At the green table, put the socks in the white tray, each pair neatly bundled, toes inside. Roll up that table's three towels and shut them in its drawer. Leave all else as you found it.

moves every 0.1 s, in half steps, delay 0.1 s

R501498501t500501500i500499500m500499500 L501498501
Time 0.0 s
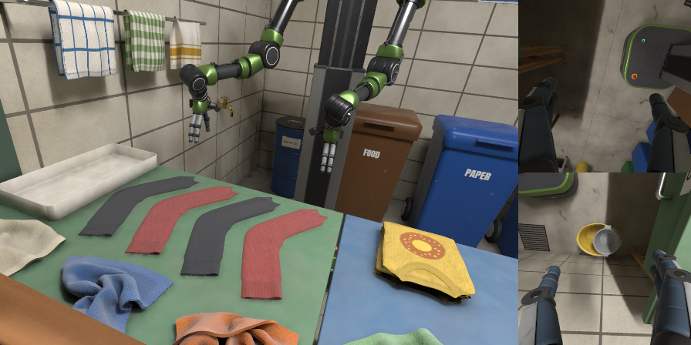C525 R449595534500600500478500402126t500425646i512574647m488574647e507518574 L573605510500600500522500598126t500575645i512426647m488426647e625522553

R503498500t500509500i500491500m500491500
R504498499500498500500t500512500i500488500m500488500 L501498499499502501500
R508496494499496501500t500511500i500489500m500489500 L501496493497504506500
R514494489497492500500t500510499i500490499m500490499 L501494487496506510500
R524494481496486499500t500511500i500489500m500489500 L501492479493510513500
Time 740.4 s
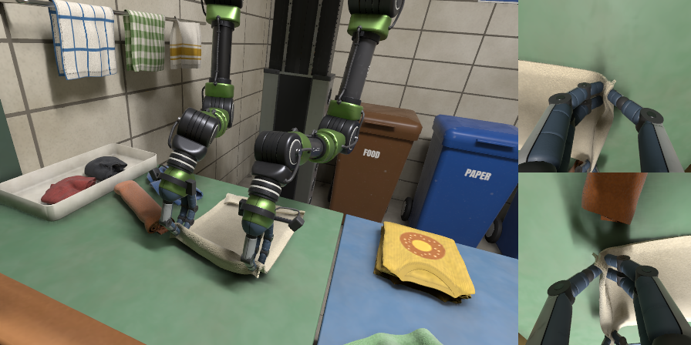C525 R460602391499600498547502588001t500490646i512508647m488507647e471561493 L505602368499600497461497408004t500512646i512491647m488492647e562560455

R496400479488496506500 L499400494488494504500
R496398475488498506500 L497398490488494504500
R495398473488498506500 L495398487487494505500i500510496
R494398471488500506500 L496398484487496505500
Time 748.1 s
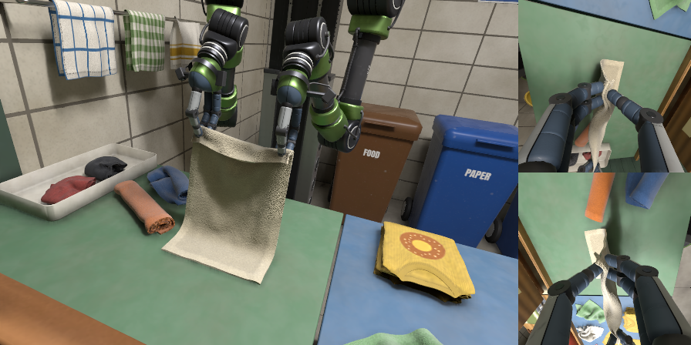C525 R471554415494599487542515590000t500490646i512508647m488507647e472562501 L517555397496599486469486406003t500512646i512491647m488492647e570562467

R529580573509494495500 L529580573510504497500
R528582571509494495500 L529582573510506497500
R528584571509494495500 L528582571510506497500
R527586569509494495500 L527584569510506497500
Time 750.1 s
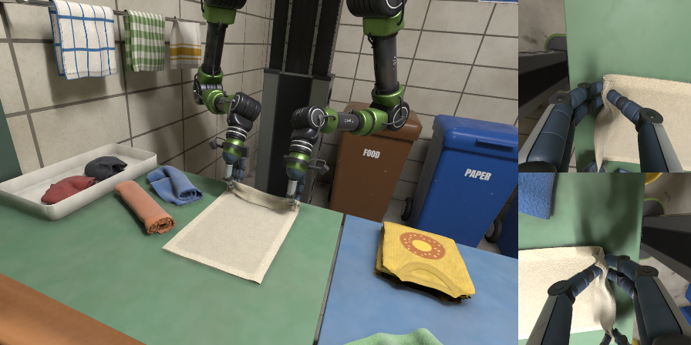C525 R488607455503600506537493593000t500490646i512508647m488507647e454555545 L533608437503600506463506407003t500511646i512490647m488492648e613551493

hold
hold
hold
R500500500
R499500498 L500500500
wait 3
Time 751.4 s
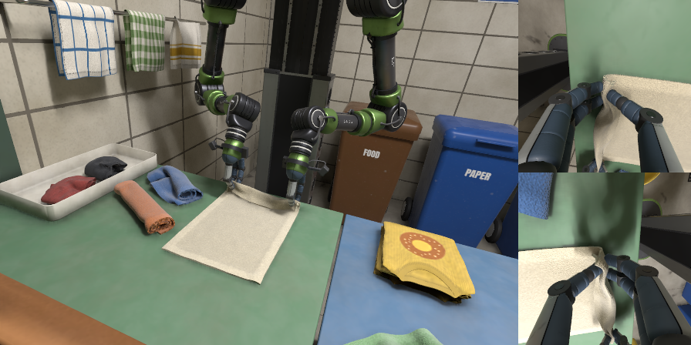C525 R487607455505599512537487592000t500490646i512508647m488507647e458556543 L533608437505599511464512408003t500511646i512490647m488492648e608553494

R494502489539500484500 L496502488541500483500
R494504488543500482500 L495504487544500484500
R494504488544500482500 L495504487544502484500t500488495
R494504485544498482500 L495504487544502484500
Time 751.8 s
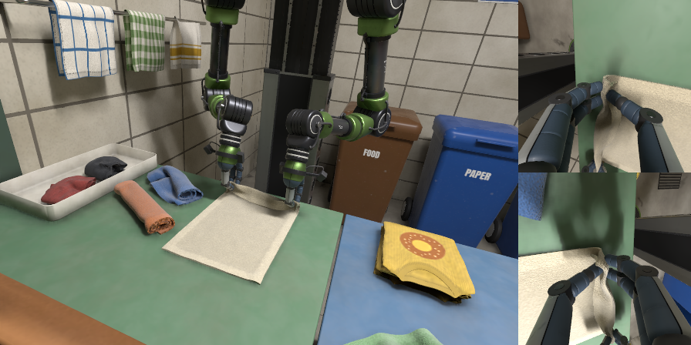C525 R487608454513594533535465587000t500490646i512508647m488507648e466560532 L533609436513594533466535413003t500510645i512490648m488491648e593558489

R494504485543498482500 L495504487544500482500
R494504483543500482500 L494504483544500482500
R494504483543500482500 L493504481544500482500
R492506480541500483500 L491506478541500483500
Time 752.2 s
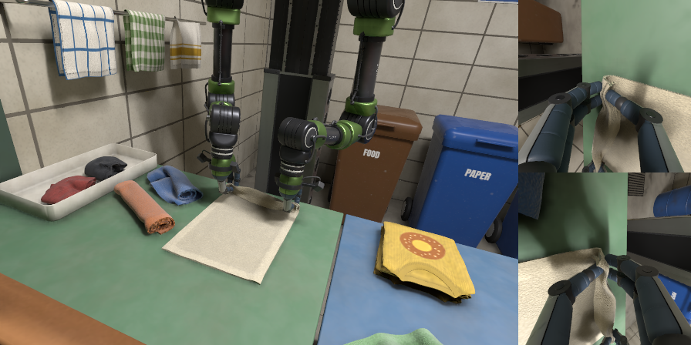C525 R486609452522581554530441575000t500491646i512508648m488507648e470562518 L532609434522581555470559425003t500510645i512489648m488490648e581562479

R490508476537500485500 L490508476537500485500
R492506480528500490500 L492506480528500490500
R493504486519500493500 L494504485519500493500
hold
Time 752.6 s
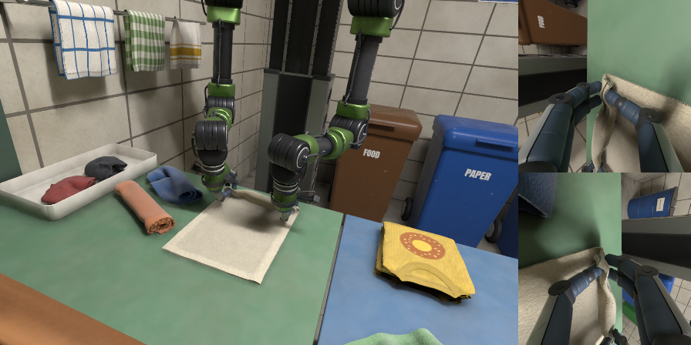C525 R485610448528567569525425562000t500491646i512508648m488507648e471562506 L530610430527566570475575438003t500509645i512489648m488490648e573562470

R499500498
hold
hold
hold
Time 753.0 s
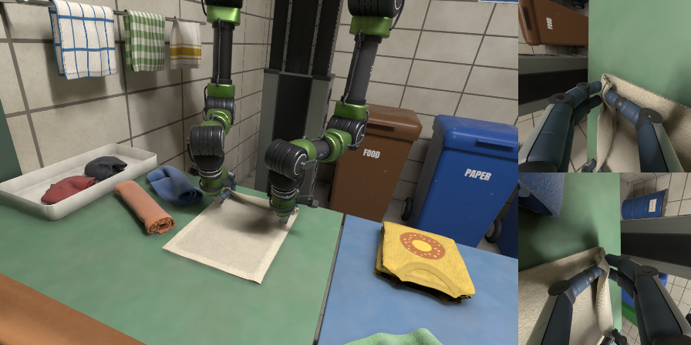C525 R484610448529564571524423560000t500491646i512508648m488507648e471562505 L530610430528564571476577440003t500509645i512489648m488490648e572562469

R500500500495500503500 L499500498495500503500
R500500500487500505500 L499500498487500505500
R500500500476500510500 L499500498476500510500
R500500500466500513500 L499500498466500513500
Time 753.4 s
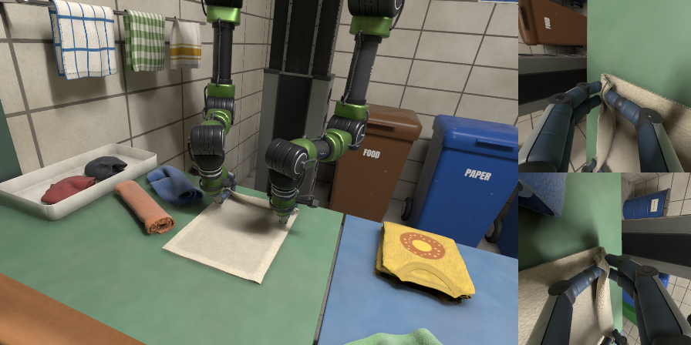C525 R484610448528567568525426563000t500491646i512508648m488507648e471562508 L530610429527568569475574437003t500509645i512489648m488490648e573562471

R500502500459500517500 L499502498459500517500
R500502500456500518500 L499502498455500517500
R501502502454500519500 L499502498453500518500
R501502502456500518500 L500502500456500518500
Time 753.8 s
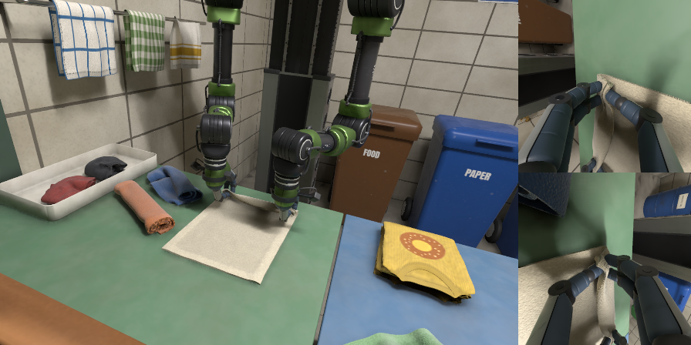C525 R484611447521583552531444577000t500491646i512508647m488507648e470562519 L530611428521583552470556423003t500510645i512489648m488490648e581562479

R501500502463500515500 L500502500463500515500
R501500502472500510500 L501500502472500512500
L501500502483500506500
R498500501492500502500
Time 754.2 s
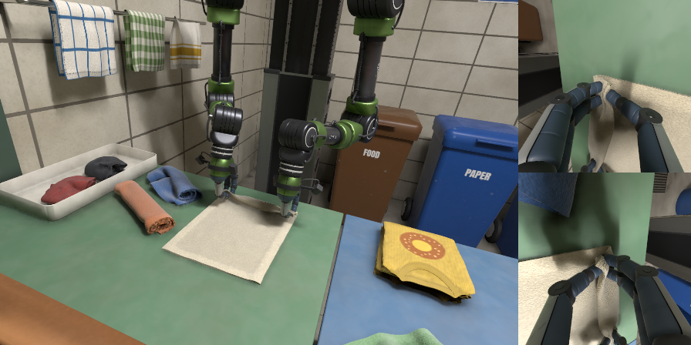C525 R484611447513593534535463586000t500490646i512508647m488507648e468561528 L530612428513593534466536413003t500510645i512490647m488491648e588560486

hold
hold
hold
hold
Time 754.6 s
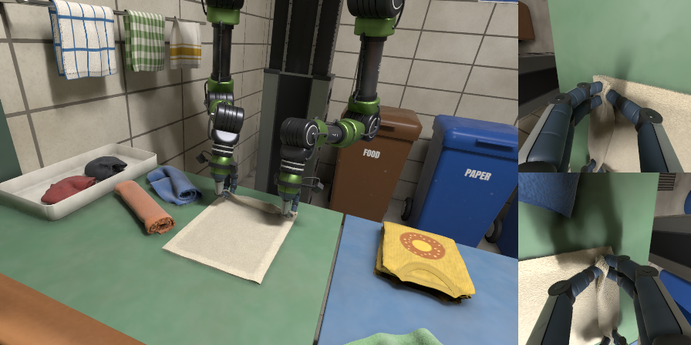C525 R484611447513594532535465587000t500490646i512508647m488507648e468561529 L530612428513594532465534413003t500510645i512490647m488491648e589560486

L499500498493500504500t500490495i500510496m500510495
L499500494485500506500t500496498i500504498m500504497
L497498490474500511500t500504500i500497499m500496499
L496494488464500514500t500506500i500495499m500494499
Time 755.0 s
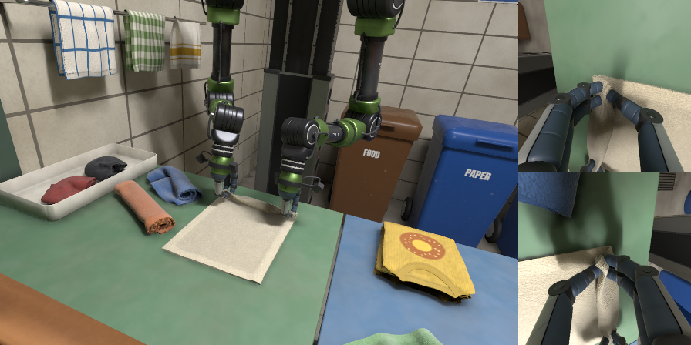C525 R484611447513594532535465587000t500490646i512508647m488507648e468561529 L529612427510596526465528411005t500512645i512489647m488489647e591559488

L496492488463500515500t500506500i500494499m500494499
L497488490466500513500i500495500
L499480494t500501500i500498500m500497500
L500474500493500504500m500499500
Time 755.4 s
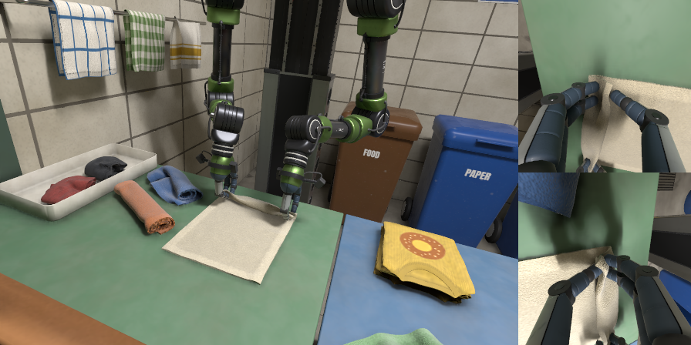C525 R484611447513594532535465587000t500490646i512508647m488507647e468561529 L529610424503600508463508407017t500517645i512484646m488483646e599556492

L502472504502500499500t500497499i500502500m500502500
L505476509t500493498i500505499m500505499
L506480515496500502500t500490496i500508498m500508498
L510486524488500504500t500502501i500499501m500500501
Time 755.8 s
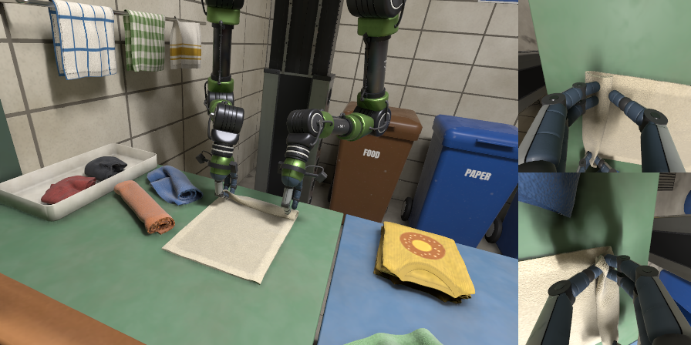C525 R484611446513594532535465587000t500490646i512508647m488507648e468561529 L529606425503600508463508407007t500511643i512488645m488487646e599556493

L513492529483500506500i500497501
L512496528481500507500m500496501
L508498520
hold
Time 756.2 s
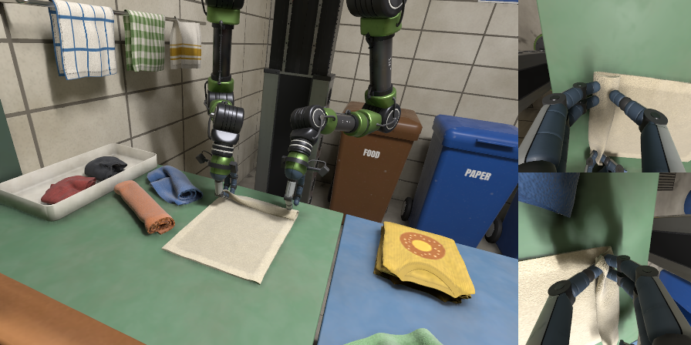C525 R484611447513594532535465587000t500490646i512508647m488507647e468561529 L531605429500600499463499407014t500516645i512485646m488485646e609552494

hold
hold
hold
L503502505491500505500t500509500i500491500m500492500
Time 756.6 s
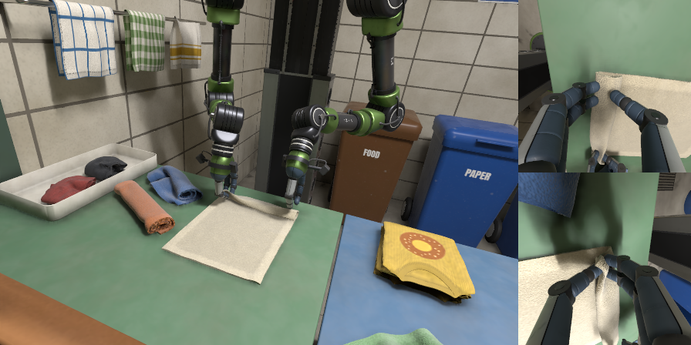C525 R484611447513594532535465587000t500490646i512508647m488507647e468561529 L531605430499600498463498407014t500516645i512485646m488485646e610552495

L505504509483500506500m500491500
L506512512480500508500
L506518512481500507500
L503526510
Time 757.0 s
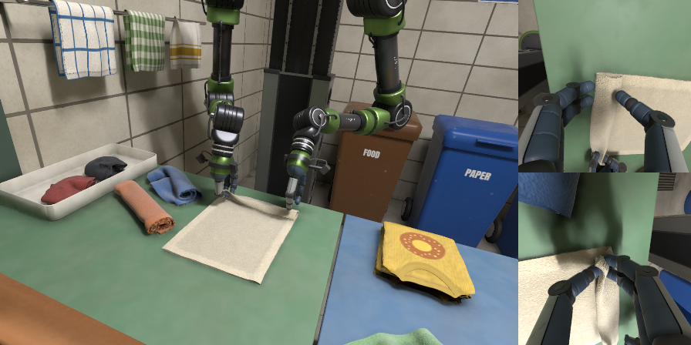C525 R484611447513594532535465587000t500490646i512508647m488507647e468561529 L532607431495599489464488408031t500525645i512476647m488476646e617549493

L500530504498502501500
L498530501505500497500
L498526496509500495500
L499518498
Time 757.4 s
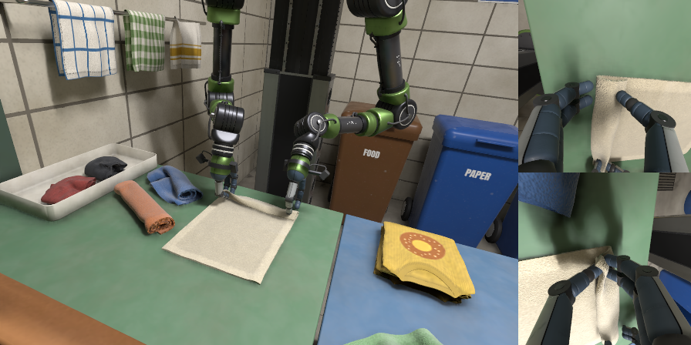C525 R484611447513594532535465587000t500490646i512508647m488507647e468561529 L532611431496599489463488408032t500525645i512476647m488476646e617549493

hold
hold
hold
L499500498t500496500i500504500m500504500
L498498496502500499500i500505500
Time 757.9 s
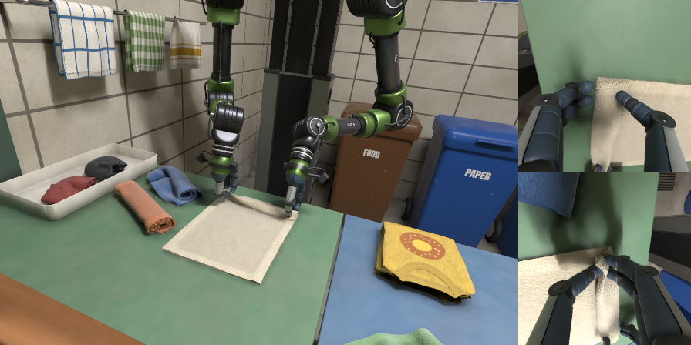C525 R484611447513594532535465587000t500490646i512508647m488507647e468561529 L532612431496599490463490407031t500524645i512476647m488476646e615549493

L497498495t500495500m500505500
L498498496t500495500i500505500m500505500
L498498496502500499500t500495500i500505500m500505500
Lt500495500i500505500m500505500
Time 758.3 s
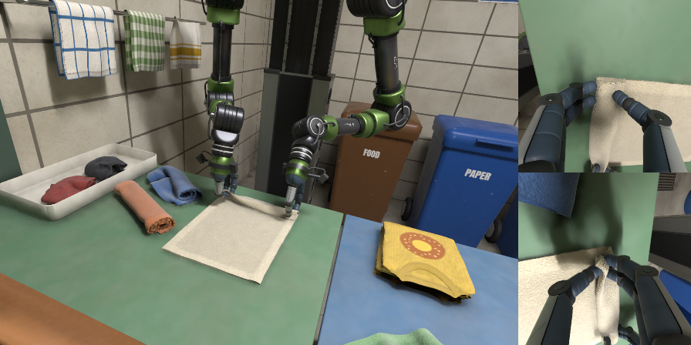C525 R484611447513594532535465587000t500490646i512508647m488507647e468561529 L531612430497600491463491407020t500519645i512482647m488482646e614550494

L499496498504500500500t500495500i500505500m500505500
Lt500495500i500505500m500505500
L498498496506500499500t500495500i500506500m500505500
L496498497507500496500t500494500i500506500m500505500
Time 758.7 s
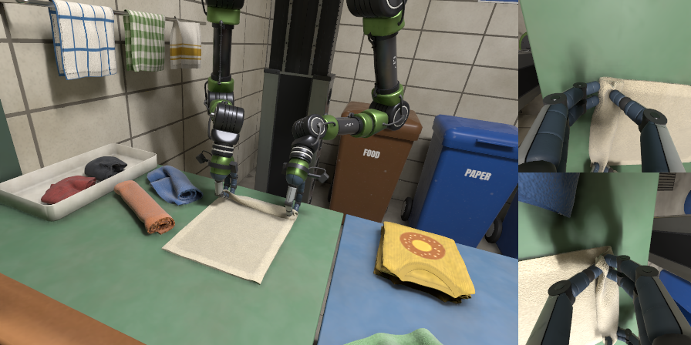C525 R484611447513594532535465587000t500490646i512508647m488507647e468561529 L531612430497600494463493407011t500515646i512487647m488487647e613550495

L496498497507500496500t500494500i500506500m500505500
L499500498507500496500t500494500i500506500m500506500
Lt500493499i500506500m500505500
Lt500497499i500507499m500505500
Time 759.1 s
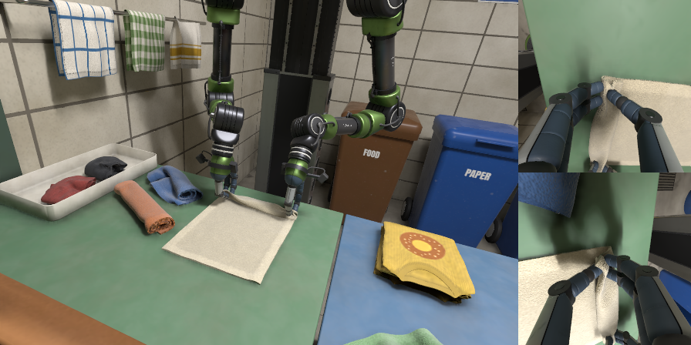C525 R484611447513594532535465587000t500490646i512508647m488507647e468561529 L531611429499600497463497407003t500511647i512491648m488491647e610552495

L501502502502500499500i500508499m500506500
Li500503498m500507499
Lt500495498i500503499m500505499
Lt500490496i500506497m500505497
Lt500486494i500510496m500508496
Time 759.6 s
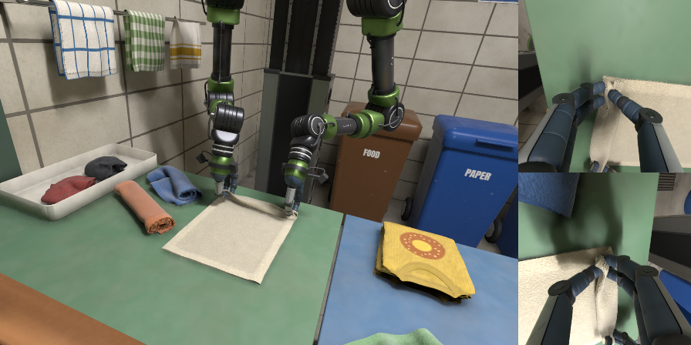C525 R484611447513594532535465587000t500490646i512508647m488507647e468561529 L531611429499600498463498407002t500513647i512493647m488494648e610552495

Lt500483493i500512495m500510495
R500500500495500503500t500511495i500491496m500491496
R498500496488500504500t500504497i500498498m500498497
R496500493480500508500t500496499i500505499m500506499
R494498488470500511500t500493500i500508500m500508500
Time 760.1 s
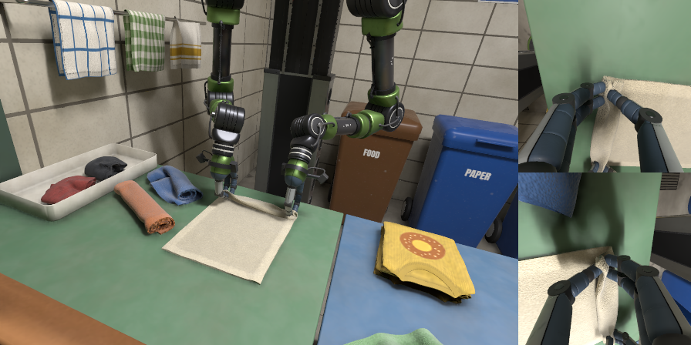C525 R483611446511596527536470589002t500489645i512509646m488509646e467560531 L531611429499600498463498407001t500512647i512494647m488494647e610552495

R493494486464500514500t500493500i500508500m500508500
R493490486463500515500m500506500
R494484489472500512500t500499500i500502500m500504500
R497476495487500505500m500501500
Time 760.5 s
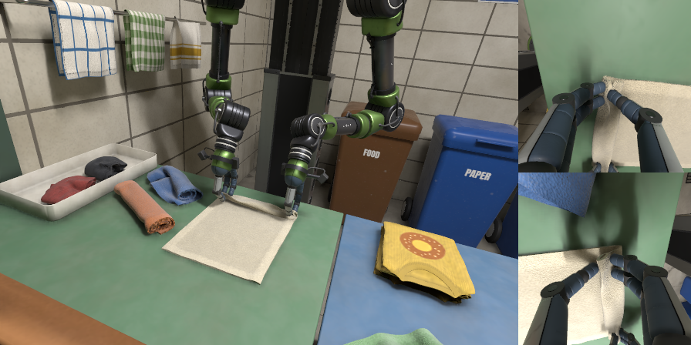C525 R482610443504600509537490592017t500483645i512516646m488517647e464559537 L531611430499600498463498407001t500512647i512494647m488494647e610552495

R500472500498500501500i500499500m500499500
R502472504504500498500
R504478512500500500500
R508484520493500504500m500499500
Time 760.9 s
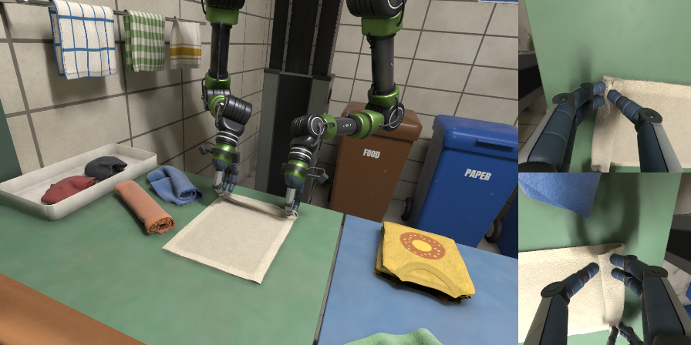C525 R482606443504600508537491592015t500483646i512516646m488516647e463558538 L531611429499600498463498407001t500512647i512494647m488494647e610552495

R510490528488500506500
R511494530481500507500
R508496525483500506500
hold
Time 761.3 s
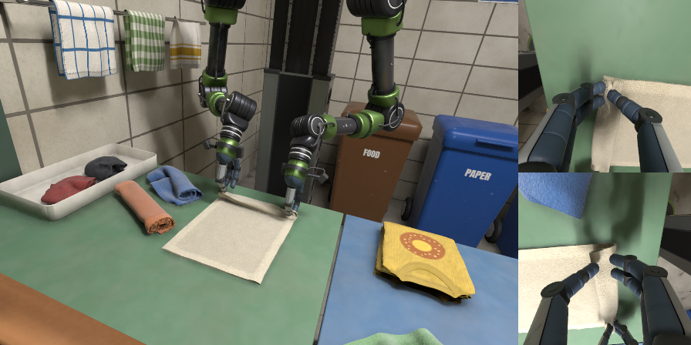C525 R484605448500600500537500593015t500483646i512515646m488516647e458556543 L531611430499600498463498407001t500512647i512494647m488494647e610552495

hold
hold
hold
R503502505490500503500t500496500i500504500m500504500
R504504512483500506500t500491500i500509500m500509500
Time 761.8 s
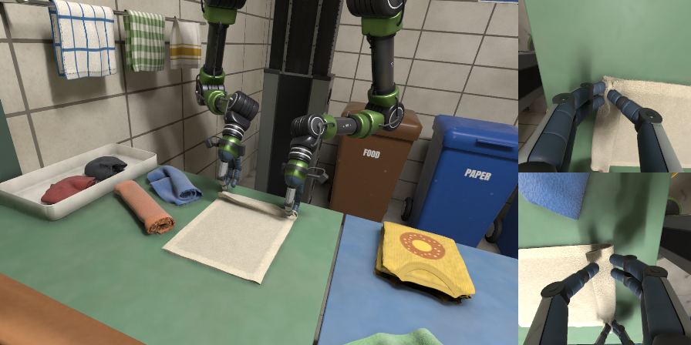C525 R484604448499600497537503593015t500483646i512515646m488516647e456555545 L531611430499600498463498407001t500512647i512494647m488494647e610552495

R506510515480500508500t500492500m500508500
R505516513483500506500
R502526508
R501532502498498501500
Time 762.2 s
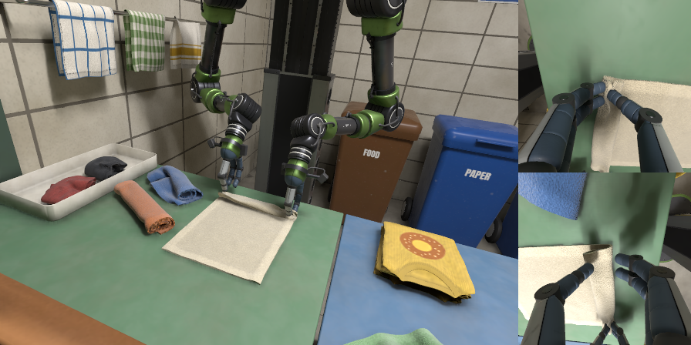C525 R484606450495599488537513592031t500475646i512524646m488523647e449553547 L531611430499600498463498407001t500512647i512494647m488494647e610552495

R499532498505500497500
R499528498509500495500
R499518498509500495500
hold
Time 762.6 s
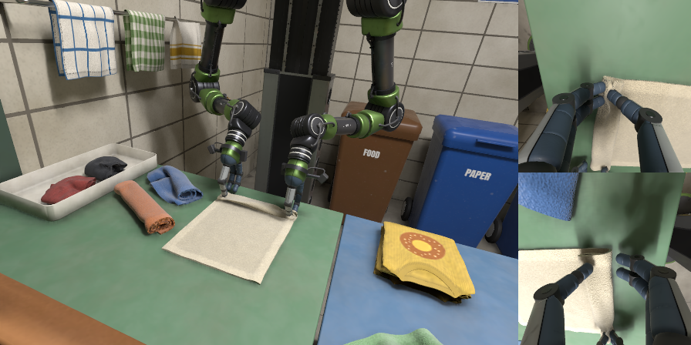C525 R484611450496599490537511592032t500475646i512524646m488524647e451553547 L531611430499600498463498407001t500512647i512494647m488494647e610552495

R500504500
hold
hold
hold
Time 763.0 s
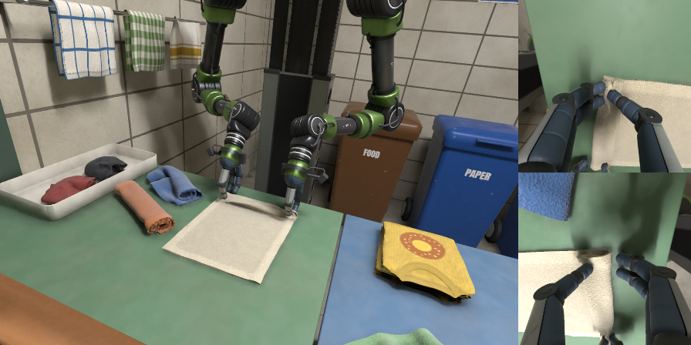C525 R484612450497600492537509592032t500474646i512524646m488524647e452554547 L531611430499600498463498407001t500512647i512494647m488494647e610552495

hold
hold
R501502502
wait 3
R499500498t500505500i500495500m500495500
R498498496
R497498495502500499500t500505500m500495500
R497498495t500505500i500495500m500495500
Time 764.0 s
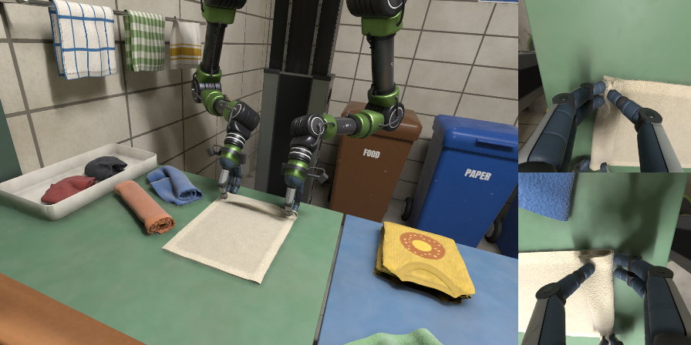C525 R484612450497600492537509593024t500478646i512520646m488520647e452554547 L531611430499600498463498407001t500512647i512494647m488494647e610552495

R498498496t500505500i500495500m500495500
R498498496502500499500t500505500i500495500m500495500
R501496497t500506500i500495500m500495500
R501496497504500498500t500506500i500495500m500495500
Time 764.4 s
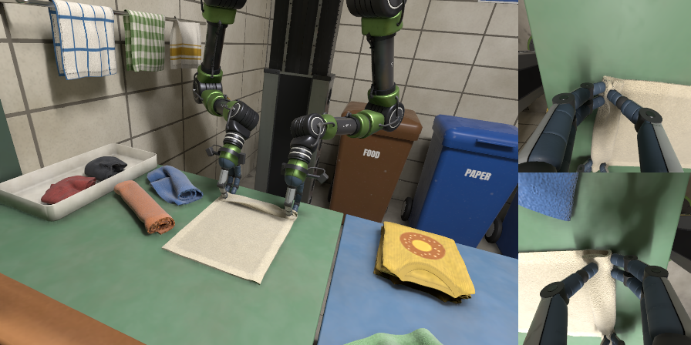C525 R484612449498600493537508593015t500483646i512515647m488515647e453554546 L531611430499600498463498407001t500512647i512494647m488494647e610552495

R501498497506500499500t500506500i500495500m500494500
R499498498508500498500t500507500i500495500m500494500
R499498498508500498500t500507499i500494500m500494499
R499498498505500497500t500508499i500494500m500493499
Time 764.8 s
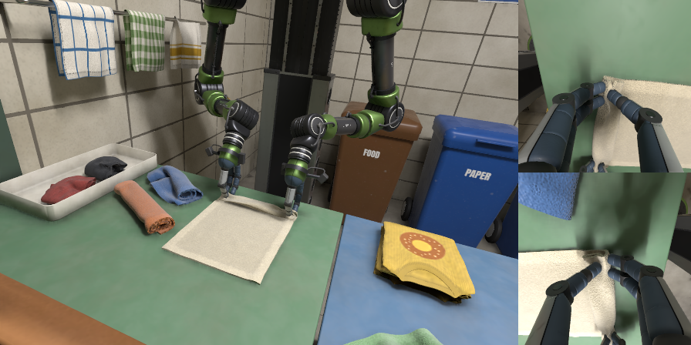C525 R484611449499600496537504593005t500489647i512511647m488510647e455555545 L531611430499600498463498407001t500512647i512494647m488494647e610552495

R499500498504500498500t500508499i500493499m500493499
Rt500503499i500492499
Ri500492498m500493499
Rt500509496i500494497m500494497
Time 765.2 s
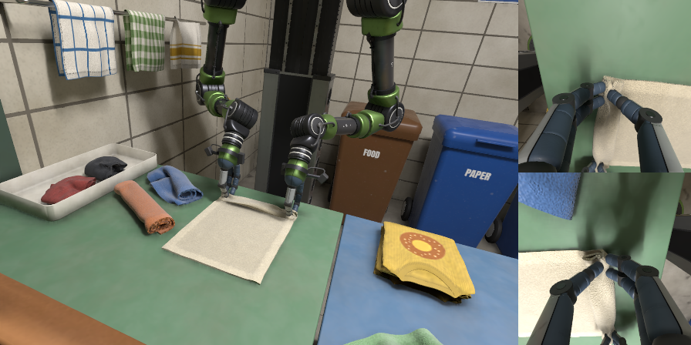C525 R484611448499600498537502593002t500489647i512508648m488507648e456555545 L531611430499600498463498407001t500512647i512494647m488494647e610552495

Rt500514494i500492496m500492496
Rt500518492i500490495m500490495
hold
Rt500516493
R501502502502500499500
L500500500502500499500
R499500503505500497500 L500498500505500497500
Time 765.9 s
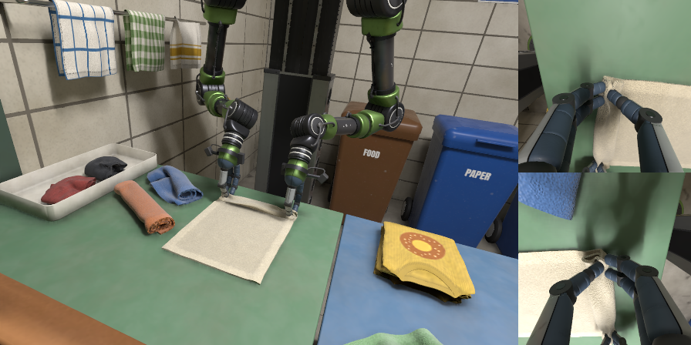C525 R484611448500600498537502593000t500491647i512508647m488507647e456555545 L531611430499600498463498407001t500512647i512494647m488494647e609552495

R498496501510500497500 L500496500510500497500
R498492501515500494500 L501494502515500494500
R500490500520500492500 L501490502520500492500
R500488500528500490500 L500488500528500488500
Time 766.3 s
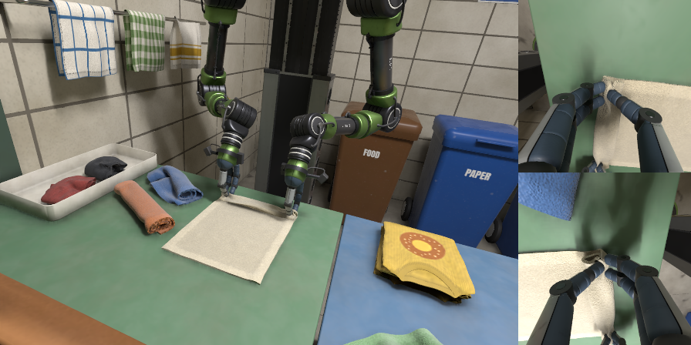C525 R484610449502600504537496593000t500491647i512508647m488507647e459556543 L531611430501600504463504407001t500512647i512493647m488494647e606553495

R499486498534500487500 L499486498534500487500
R499486498537500485500 L501486497537500485500
R498486496539500484500 L500486496539500484500
R498488496539500484500 L500488496539500484500
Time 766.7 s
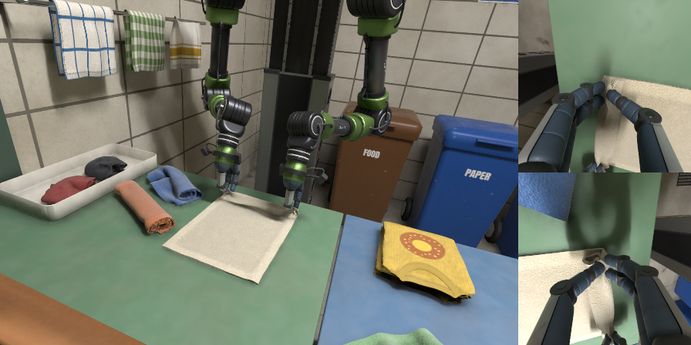C525 R484608449509597522536477590000t500492646i512508648m488507647e465559535 L531609430509597522465523409001t500511647i512493648m488493648e595558491

R497488495541500483500 L497488495539502484500
R497490495541500483500 L497490495539502484500
R497492495541500483500 L497492495541500483500
R496496493541500483500 L497496495543500482500
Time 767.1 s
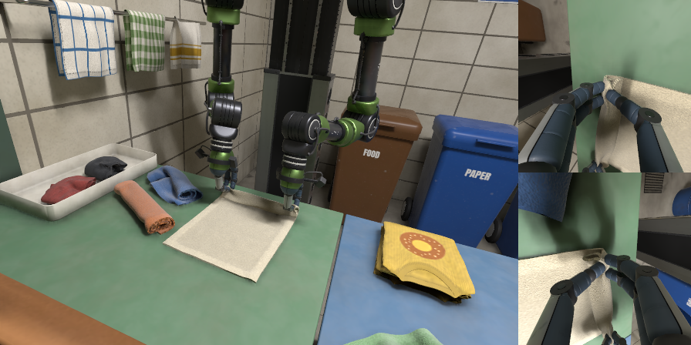C525 R484606449518589543533454582000t500492646i512508648m488507647e470562522 L531607430517589542467546417001t500511647i512493648m488493648e584561482

R496498493543500482500 L496498493545500483500
R497502490544500482500 L495502491545500483500
R497502490545498483500 L496502488545500483500t500486494
R496502488539498484500 L496504488539500484500
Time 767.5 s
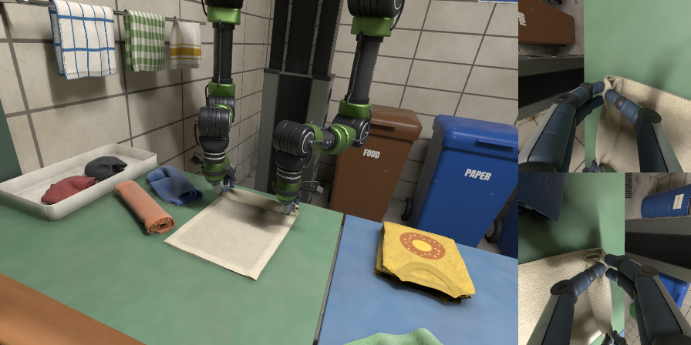C525 R483606448526574563527432568000t500493646i512508648m488507647e471562509 L531606429525574563473568432000t500510646i512493648m488493648e574562472

R495502487532500488500 L495502487531500486500
R493504481522500491500 L493504481522500491500
R489504474513500495500 L490504476513500495500
R487506471504500498500 L489506470505500497500
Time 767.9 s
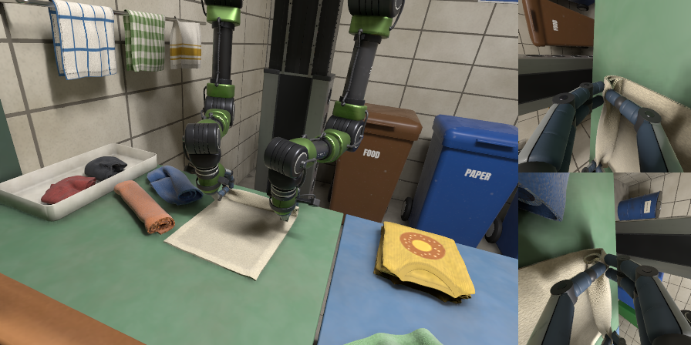C525 R482606445530559575522420555000t500493646i512508648m488508648e471562499 L530607426530560575478580445000t500510646i512492648m488493648e568562463

R486506469495500503500 L488506468495500503500
R488506472487500505500 L489506470487500505500
R491506478481500507500 L491506478480500508500
R494506485478500509500 L493506486478500509500
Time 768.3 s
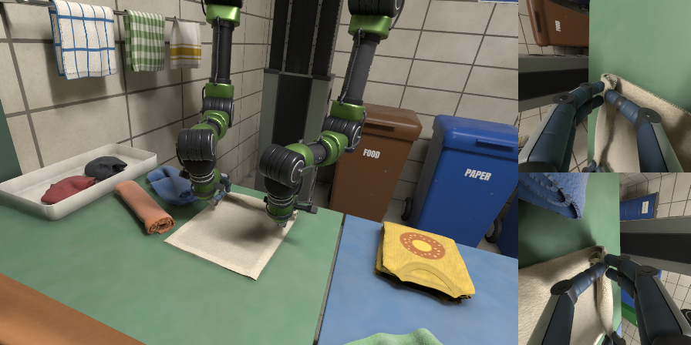C525 R480608440529562573522421557000t500493646i512508647m488508648e470561496 L528608421529561573477579443000t500510646i512492648m488493648e566562461

R495504491478500509500 L496504493480500508500
R498504496483500506500 L498502496483500506500
R499502498488500504500 L499502498488500504500
R500502500493500504500 L500502500492500502500
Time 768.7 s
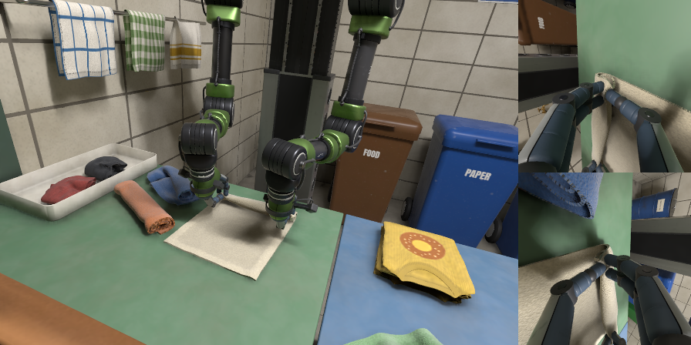C525 R479609438526570566526429565000t500493646i512508647m488507647e471562499 L527609419526570566474571435000t500510646i512492648m488493648e568562464

hold
hold
hold
hold
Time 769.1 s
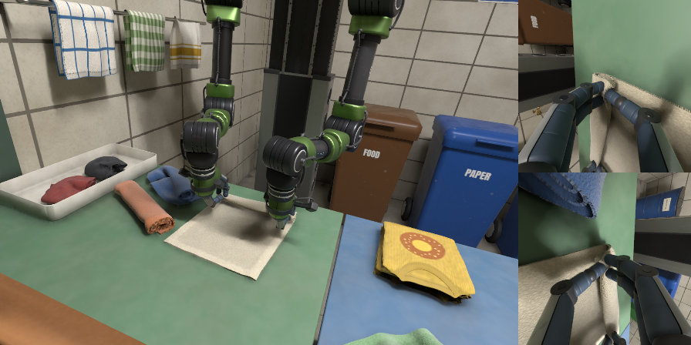C525 R479609438526572564527431567000t500493646i512508647m488507647e471562500 L527609419526572564474569433000t500510646i512492648m488493648e569562464

hold
R501498502 L501498502
hold
R501496502
hold
R501498502
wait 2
R498502501498500501500 L499500503496500502500
R496504502494500501500 L496500502495500503500
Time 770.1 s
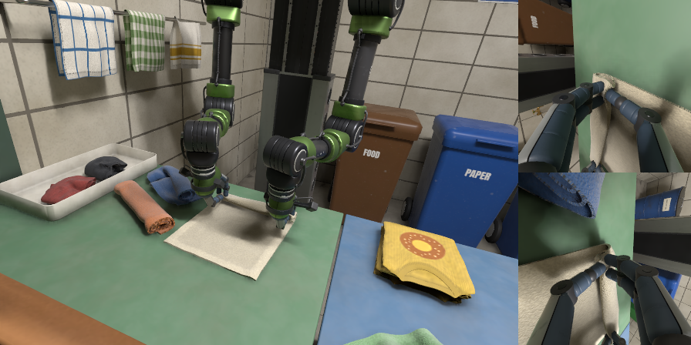C525 R479609438526572564527431567000t500493646i512508647m488507647e471562500 L527609419526572564474569433000t500510646i512492648m488493648e569562464

R494504501492500502500 L496500502493500504500
R494504501492500502500 L496500500493500504500
R496504500495500503500
L498500501496500502500
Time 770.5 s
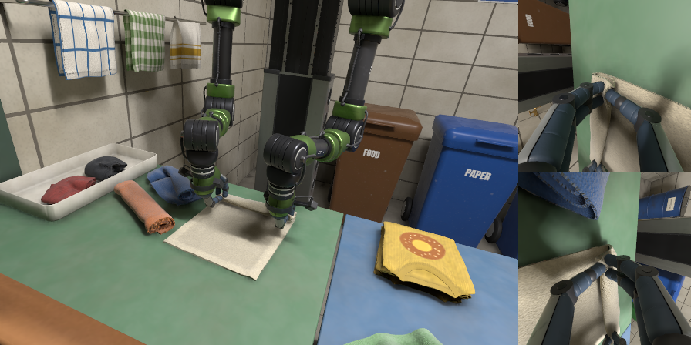C525 R479609438525575562527434570000t500493646i512508647m488507647e471562502 L526609419524575562472566430000t500510646i512492648m488493648e570562466

hold
hold
hold
L498500501492500502500t500487494m500511495
